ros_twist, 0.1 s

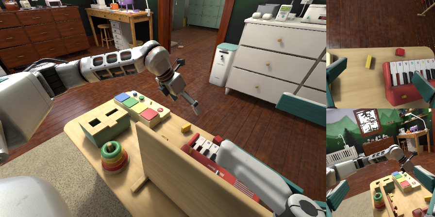R 504 53 965, 18 98 -7, 98 -19 -8, 144. L 770 300 693, 42 -30 -86, -29 -94 19, 144. Camera 333 56 1089, 58 50 -64, 66 -76 0

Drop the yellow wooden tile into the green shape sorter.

right_twist: {linear: {x: 0.000, y: 0.000, z: 0.000}, angular: {x: 0.00, y: 0.00, z: 0.00}}
right_gripper: {position: 0.144}
left_twist: {linear: {x: 0.027, y: -0.019, z: -0.054}, angular: {x: 0.19, y: 0.03, z: -0.03}}
left_gripper: {position: 0.144}
